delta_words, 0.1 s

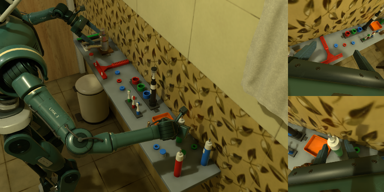R 160 903 806, 39 64 66, 86 0 -50, 48. L -259 778 1328, 76 64 -10, -13 1 -99, 110. Camera 1003, 0 67 74, 100 0 0

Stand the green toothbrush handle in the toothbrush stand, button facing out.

R right 1 down 2 away 2 tipaway 0 L right 0
